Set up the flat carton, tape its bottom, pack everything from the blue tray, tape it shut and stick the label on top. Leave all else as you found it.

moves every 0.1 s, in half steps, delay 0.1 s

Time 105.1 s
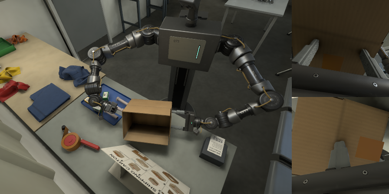C551 R461704372587531462491586550000e412654461 L529702364403511523507423564090e649660360

R511524495466486514500 L491524505425508502500e479472488
R512528497468488513500 L494528503429504502500e479476490
R512532497472488513500 L494532503435504503500
R512536497475490511500 L492534503441502506500
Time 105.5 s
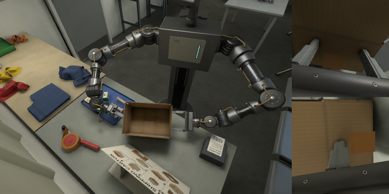C551 R461709371587531462480593531000e413655460 L529707364404520521511460591089e647656359

R511536495477490510500 L492534503449502505500
R512536497481492508500 L492534503459500506500
R512528497 L492526503475500503500
R508522499496498502500 L496522504
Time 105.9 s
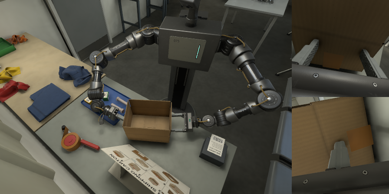C551 R461716371587531462472595514000e415657457 L529714364404524513513496599089e646658359

R492512501 L510510499
R475506503 L525504497
R477502504 L525502497
R490498503
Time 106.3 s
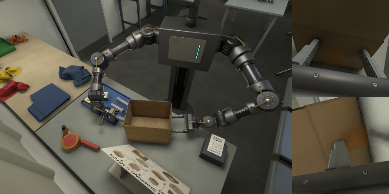C551 R459719371587531463472595512000e416659456 L531717364404524512513500599089e647660360

R498500502
hold
hold
hold
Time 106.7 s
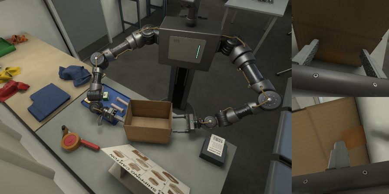C551 R457719371587531463471595512000e416659456 L532717364404524512513500599089e648660360

R486472502 L518472498
R469444505 L533444495
R465426506 L535426494e546438499
R477428506 L526430499e534444500
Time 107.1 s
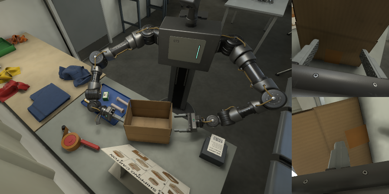C551 R454714371587531462471595512000e414656457 L535712363404524512513500599089e652656360

R488454503 L512454499
hold
R500500500
hold
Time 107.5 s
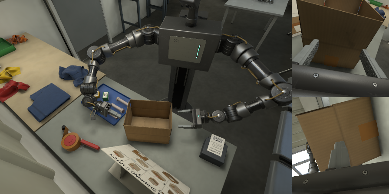C551 R451704372587531462471595512000e412650460 L539702363404524512513500599089e657648360

hold
hold
R500500500
L500498500
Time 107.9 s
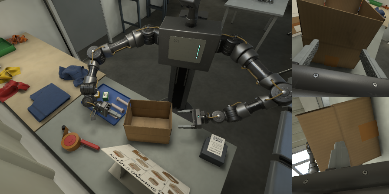C551 R451704372587531462471595512000e412650460 L539702363404524512513500599089e657648360

R500500500
hold
hold
R500496502 L500498500
R500490500e500486500 L500490500e498490500
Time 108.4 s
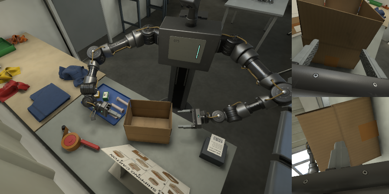C551 R451704372587531463471595512000e412650460 L539702363404524512513500599089e657648360

R500478500e500474498 L500476500e498476500
R500464500e500462498 L500464502e498464500
R500454502e500456500 L500456502e500456500
R500444500e498450502 L500446500e502448500
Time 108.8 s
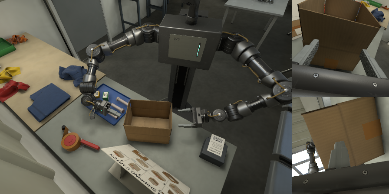C551 R451700372587531463471595512000e412645460 L539697363404524512513500599089e657643360

R500444500e498450502 L500442500e504448500
R500446500e498450502 L502446500e502450500
R500454500e500454500 L502456500e500456500
R500458500e500456498 L500458500e498458500
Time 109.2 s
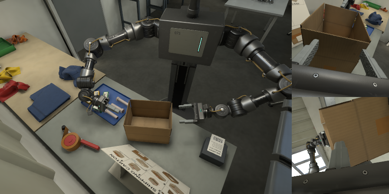C551 R451688372587531463471595512000e412635460 L539686363404524512513500599089e658633360

R502458500e500458498 L500458500e498458500
R500452500e500454500 L500452500e500454500
R500452502e500454500 L500454500e500454500
R500452502e500452500 L500452500e500452500
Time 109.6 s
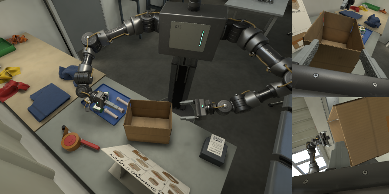C551 R451679372587531463471595512000e412626460 L539677363404524512513500599089e658624360

R500454500e500452500 L500452502e498452500
R500456500e500456498 L500456500e500456500
R500454500e500456498 L500456500e500456500
R500454500e500454500 L500454500e500452500
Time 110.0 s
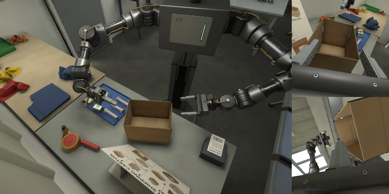C551 R451669372587531463471595512000e412616460 L539667363404524512513500599089e657614360

R500456500e500454498 L500456500e498454500
R502466500e502460496 L500466500e496462500
R502478500e502472496 L500478500e498474498
hold
